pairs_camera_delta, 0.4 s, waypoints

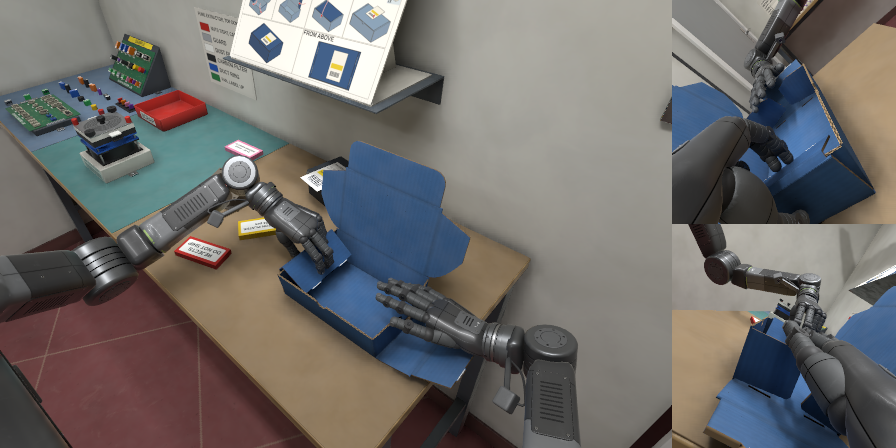R 129 204 728, -54 45 71, -62 -78 2, 29, tips 55 104 74, 26 142 99, 4 153 102, -18 145 98, -42 116 92. L -48 79 834, 36 78 51, -73 -11 67, 47, tips 15 -14 124, 24 -76 125, 6 -76 125, -10 -41 65, -21 -39 58. Base. Camera 643, -3 -77 -64

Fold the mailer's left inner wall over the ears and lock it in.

R: position x=-1 y=-1 z=-6 rotation rx=-1.9 ry=-2.2 rz=+0.3 grip=+1 thumb thumb_x=+0 thumb_y=+0 thumb_z=+1 index index_x=+0 index_y=+2 index_z=-2 middle middle_x=+0 middle_y=+0 middle_z=+0 ring ring_x=+0 ring_y=+0 ring_z=-1 little little_x=+2 little_y=+7 little_z=-6 | L: position x=+0 y=+1 z=+0 grip=-2 thumb thumb_x=+0 thumb_y=-2 thumb_z=+0 index index_x=+0 index_y=+1 index_z=+0 middle middle_x=+0 middle_y=+0 middle_z=+0 ring ring_x=+0 ring_y=+0 ring_z=+0 little little_x=+0 little_y=+0 little_z=-1 | base forward=+0 left=+0 turn_left=+0.0
